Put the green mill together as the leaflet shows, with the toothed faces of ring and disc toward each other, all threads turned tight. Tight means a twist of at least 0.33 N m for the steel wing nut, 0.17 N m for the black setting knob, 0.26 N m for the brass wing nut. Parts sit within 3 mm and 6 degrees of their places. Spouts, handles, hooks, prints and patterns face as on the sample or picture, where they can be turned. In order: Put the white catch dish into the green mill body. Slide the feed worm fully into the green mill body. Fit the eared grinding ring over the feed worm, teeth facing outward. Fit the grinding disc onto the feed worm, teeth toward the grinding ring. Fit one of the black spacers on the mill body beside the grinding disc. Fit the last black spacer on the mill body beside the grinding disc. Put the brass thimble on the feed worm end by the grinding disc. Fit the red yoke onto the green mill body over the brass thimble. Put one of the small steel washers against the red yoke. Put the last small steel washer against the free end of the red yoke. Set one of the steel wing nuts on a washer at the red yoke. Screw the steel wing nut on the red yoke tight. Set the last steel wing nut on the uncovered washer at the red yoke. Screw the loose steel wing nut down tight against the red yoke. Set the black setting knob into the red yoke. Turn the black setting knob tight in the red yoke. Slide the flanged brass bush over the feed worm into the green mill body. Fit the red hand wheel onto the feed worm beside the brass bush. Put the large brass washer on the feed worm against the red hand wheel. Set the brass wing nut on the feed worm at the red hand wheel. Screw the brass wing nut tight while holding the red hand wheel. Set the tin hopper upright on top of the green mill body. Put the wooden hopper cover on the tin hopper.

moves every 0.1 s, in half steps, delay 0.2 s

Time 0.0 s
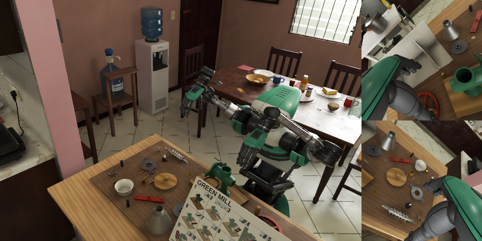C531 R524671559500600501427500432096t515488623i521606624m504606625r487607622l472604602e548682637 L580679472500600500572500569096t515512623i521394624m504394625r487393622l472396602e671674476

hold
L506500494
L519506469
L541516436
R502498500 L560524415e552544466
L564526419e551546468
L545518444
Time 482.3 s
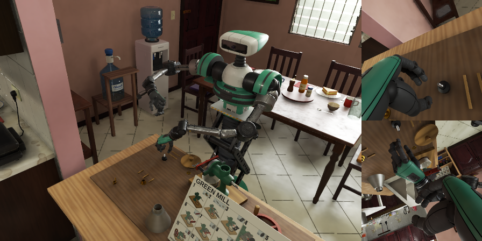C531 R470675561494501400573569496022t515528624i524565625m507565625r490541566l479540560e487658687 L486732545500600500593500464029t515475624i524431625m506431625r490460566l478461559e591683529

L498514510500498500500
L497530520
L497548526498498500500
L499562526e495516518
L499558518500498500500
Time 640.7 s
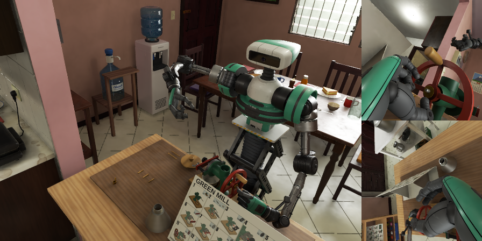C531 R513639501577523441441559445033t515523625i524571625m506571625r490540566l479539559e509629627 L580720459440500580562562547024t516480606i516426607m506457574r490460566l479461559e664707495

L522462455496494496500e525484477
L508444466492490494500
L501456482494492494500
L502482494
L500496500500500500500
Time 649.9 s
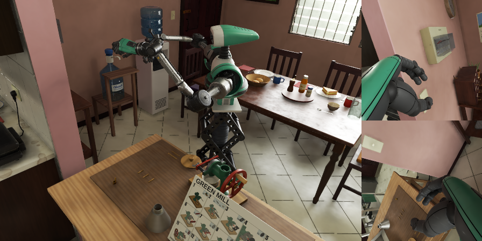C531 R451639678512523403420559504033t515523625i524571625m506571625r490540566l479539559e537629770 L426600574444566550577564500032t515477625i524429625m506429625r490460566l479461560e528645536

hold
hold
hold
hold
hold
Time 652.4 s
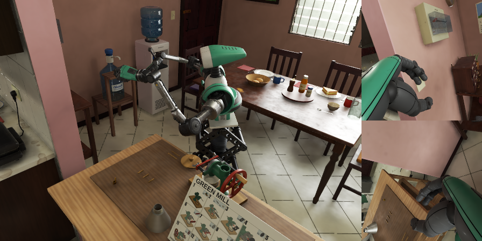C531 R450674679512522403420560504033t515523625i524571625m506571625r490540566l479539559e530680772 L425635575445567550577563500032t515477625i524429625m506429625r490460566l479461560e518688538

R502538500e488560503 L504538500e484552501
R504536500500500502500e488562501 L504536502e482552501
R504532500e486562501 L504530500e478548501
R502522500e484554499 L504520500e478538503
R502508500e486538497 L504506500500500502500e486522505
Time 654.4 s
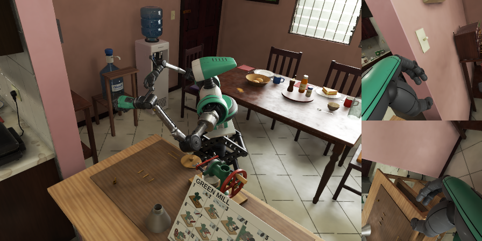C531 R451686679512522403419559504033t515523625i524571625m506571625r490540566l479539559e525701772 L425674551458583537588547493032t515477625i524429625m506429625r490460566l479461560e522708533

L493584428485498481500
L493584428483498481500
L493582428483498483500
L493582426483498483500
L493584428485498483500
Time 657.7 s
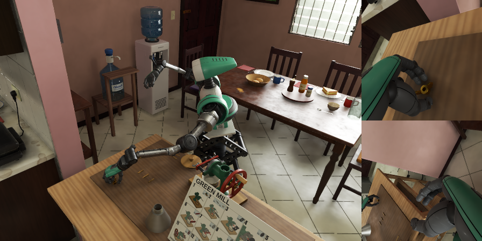C531 R451686679512522403419559504033t515523625i524571625m506571625r490540566l479539559e525701772 L422749499500600500600500492032t515477625i524429625m506429625r490460566l479461560e516712538

hold
Lt500501500
hold
hold
hold
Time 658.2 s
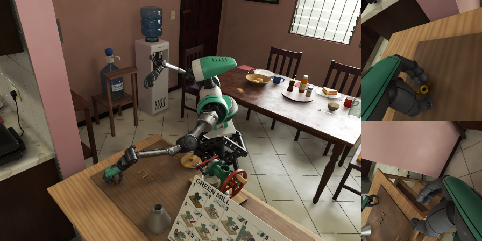C531 R451686679512522403419559504033t515523625i524571625m506571625r490540566l479539559e525701772 L422749499500600500600500492032t515477624i524429625m506429625r490460566l479461560e516712538

hold
L500500500
L500496500t501501500
L500494500
hold
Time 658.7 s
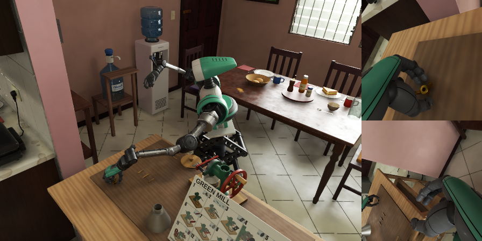C531 R451686679512522403419559504033t515523625i524571625m506571625r490540566l479539559e525701772 L422749499500600500600500492033t515477624i524429625m506429625r490460566l479461560e516712538

hold
Lt500499500
Lt500498500i500502500m500503500
Lt500495500i500504500m500505500
Lm500505500
Lt499496500i500504500m500505500
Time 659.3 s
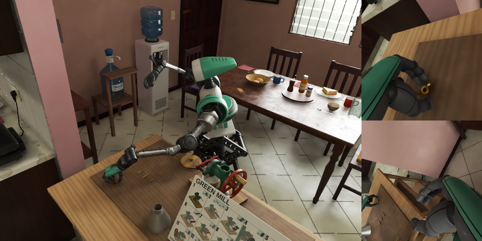C531 R451686679512522403419559504033t515523625i524571625m506571625r490540566l479539559e525701772 L422749499500600500600500492031t516476624i524430625m506431625r490460566l479461560e516712538

Lt499496500i500504500m500505500
Lt500496500i500504500m500505500
Lt500496500i500504500m500505500
Lt500496500i500504500m500505500
Lt500496500i500504500m500505500
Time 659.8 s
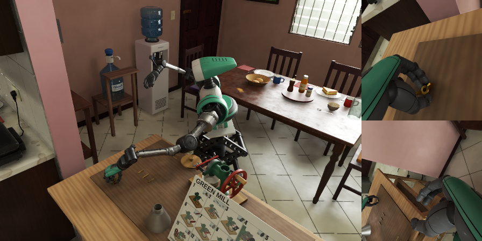C531 R451686679512522403419559504033t515523625i524571625m506571625r490540566l479539559e525701772 L422749499500600500600500492017t515470624i524437625m506439625r490460566l479461560e516712538

Lt500501500i500504500m500500499
Li500505500m500499499
Li500505500
Lt500494499i499500500m500503500l500500499
Lt501488497i499501499m500505499r500500497l500500498
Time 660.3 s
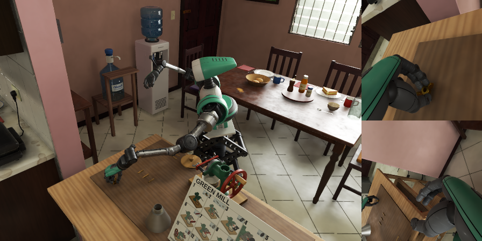C531 R451686679512522403419559504033t515523625i524571625m506571625r490540566l479539559e525701772 L422749499500600500600500492014t515471625i524443626m507440625r490460566l479461560e516712538

Lt501491498i499499499m500504499l500500497
Li500502498r500500497
Lt501492498i499504499m499505498r500500497l501499497
Lr500500497
Lr500500497l501499498
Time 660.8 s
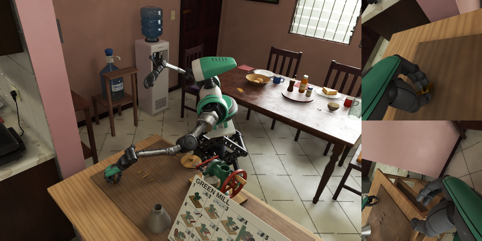C531 R451686679512522403419559504033t515523625i524571625m506571625r490540566l479539559e525701772 L422749499500600500600500492011t515468624i524441625m507441625r490460562l479461556e516712538

Lr500500497l500500498
L500492500
L500484500t500492498r499499498l500500498
L500478500
L502476500
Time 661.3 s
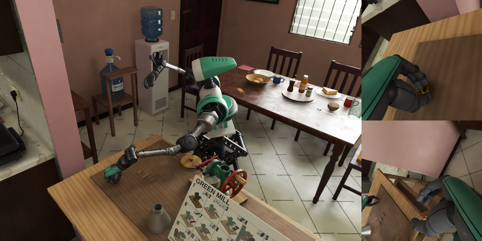C531 R451686679512522403419559504033t515523625i524571625m506571625r490540566l479539559e525701772 L422747499500600500600500492011t515468624i523442626m506442625r490460558l479460553e516711537

L500470500r500499499l500499499
L500464500
L500460500
L502460500r500499499
L502474500
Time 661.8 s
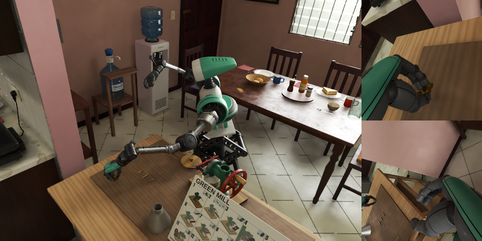C531 R451686679512522403419559504033t515523625i524571625m506571625r490540566l479539559e525701772 L422739499500600500600500492011t515468624i523442626m506442625r490458557l478459552e515708537

L500490500
hold
hold
L504478500500498500500
L508452500500496500500
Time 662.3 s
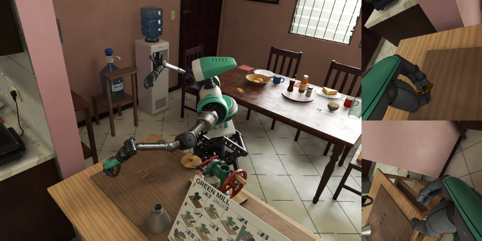C531 R451686679512522403419559504033t515523625i524571625m506571625r490540566l479539559e525701772 L421736499500600500600500492011t515468624i523442626m506442625r490458557l478459552e514707537

L512422501500494502500
L512404503500494502500e506464492
L514394501498492502500
L516390499498490502500
L516390501500490502500t499492498
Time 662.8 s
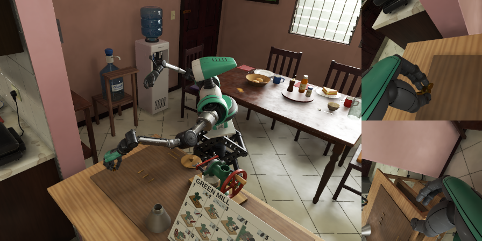C531 R451686679512522403419559504033t515523625i524571625m506571625r490540566l479539559e525701772 L424717499498600499600502497011t515468624i523442626m506442625r490458557l478459552e515700536

L514388503500492502500
L514390503498492502500
L514390503498492502500
L516390501498490502500
L520390503498490502500
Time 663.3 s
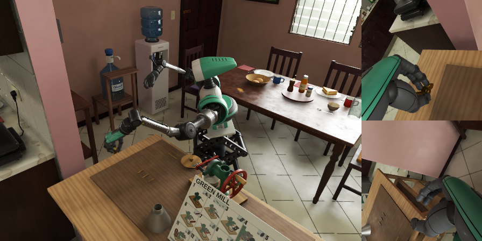C531 R451686679512522403419559504033t515523625i524571625m506571625r490540566l479539559e525701772 L427691500496600498600504504011t514468624i523442625m506442625r490458557l478459552e511686539

L534398504498486502500t500491498i500503499
L552410506498484504500
L574436503498478506500t500492498
L592464504498474506500t500490497m500506497
L606486507496472506500t500489497i499504498r500499499l500499499e575562438
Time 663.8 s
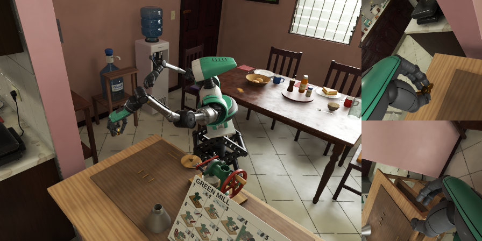C531 R451686679512522403419559504033t515523625i524571625m506571625r490540566l479539559e525701772 L438664501493600496598508518011t514468625i524442625m506442625r490458557l478459552e513676539

L611498509498474506500
L615502511498474506500
L613502511498472506500
L613502511498472506500t502494498i500502500m500502500
L613500511498472506500m500501500e665474480
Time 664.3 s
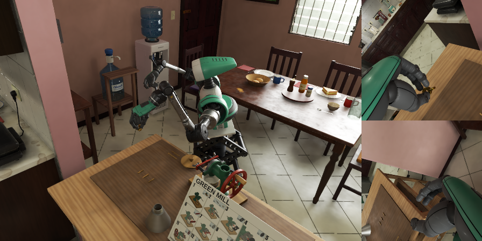C531 R451686679512522403419559504033t515523625i524571625m506571625r490540566l479539559e525701772 L466662503488599491590515542000t514458622i523446624m506447623r490457556l478458551e537689525

L611498513498472506500t500503503i501499502m500500503r500503510l501503509e670462500
L605500513498468506500i501501501m500501502
L589502510500468508500t500501502i501502501m500502501
L570504507498468508500i500501500m500501500
L544502504500478506500t501494498i499503499m500503499l500500499
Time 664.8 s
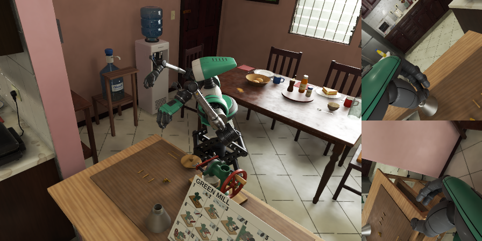C531 R451686679512522403419559504033t515523625i524571625m506571625r490540566l479539559e526701772 L491662505485598484576522562000t515460625i524446625m506447625r490460565l479461559e575683525

L518500501500490502500t501490496i499505498m500505498r500500497l500500497
Lt501488496i499505498m500506497l501500497
L498500500500500498500t500496499i500501500m500502499r500500497l501499497
L500500500t500498500m500501500r500500497l501499498
L500500500500500500500l500499498
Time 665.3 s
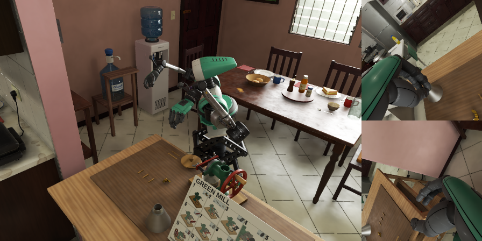C531 R451686679512522403419559504033t515523625i524571625m506571625r490540566l479539559e525701772 L498663506483597482566525571000t515457624i524449625m506450625r490460563l479461557e581683527

Rt500498500i500504501m500497499 Lt500497499r500499498
Rt500489501i498514502m499485490 Lt500496499i499502499m500502499
Rt500476501i496526501m499476474
Rt500470499i494528498m500479462
Rt500476497i494520496m501488466
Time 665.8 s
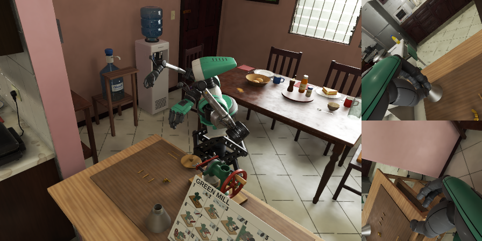C531 R451686679512522403419559504050t515506626i521592628m505550606r490540566l479539559e525701772 L498663506483597482566525571000t515457624i523448625m507449625r490459560l479460554e581683527

Ri498509497 L502498500
Ri497503499m501498492
Rm500500494
hold
Rt500501501i499493502
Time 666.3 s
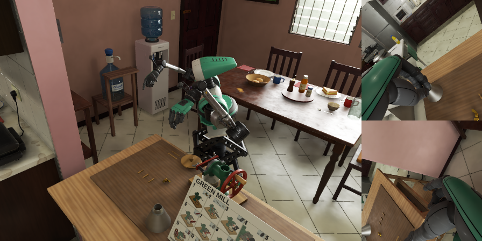C531 R451686679512522403419559504072t515488623i515605624m506543576r490540566l479539559e525701772 L498663506483597482566525571000t515457624i523448625m507449625r490459560l479460554e581683527

Rt500507502i500488502
Rt500513501i500485501
Rt500514501i500489500
Ri500490499
Ri500489500
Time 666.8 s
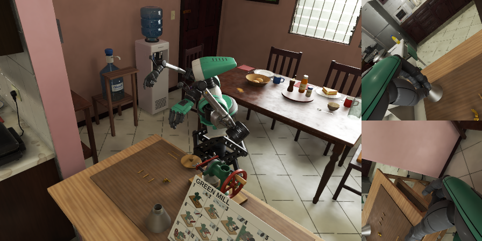C531 R451686679512522403419559504049t515502626i515588625m506544575r490540566l479539559e525701772 L498663506483597482566525571000t515457624i523448625m507449625r490459560l479460554e581683527

Rt500503498i500488500
Rt500508499i500488500
Rt500511500i500490500
Rt500512500i500495500
Rt500511500i500496500
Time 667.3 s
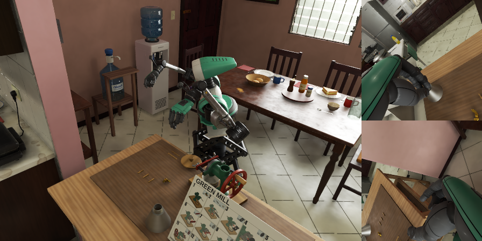C531 R451686679512522403419559504033t515511624i515573625m506543574r490540566l479539559e525701772 L498663506483597482566525571000t515457624i523448625m507449625r490459560l479460554e581683527

Rt500510500
Rt500501500i500495499
Rt500499500i500499500
Rt500503500
Rt501506499i501496499m500500499r500500499
Rt501501500i499500500m501500500r500499500
